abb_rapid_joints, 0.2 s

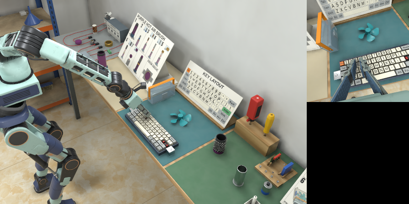R joints 86 59 45 99 -36 17 149, 480 -412 843, 52 -2 -85, -1 -100 1, 14. Torso joints 367. Base. Camera -103 -1329 1838, 43 63 -65, 83 -56 0
MoveAbsJ [86.0,59.3,45.2,99.3,-35.6,17.1,149.0], vmax, fine, tool0;
g_MoveTo 14.2;
Set_torso [367.5];
Set_base [0.0,0.0,0.0];

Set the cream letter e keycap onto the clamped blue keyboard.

MoveAbsJ [85.4,59.8,44.6,99.0,-35.7,16.5,149.0], vmax, fine, tool0;
g_MoveTo 7.0;
Set_base [0.0,-0.2,0.0];
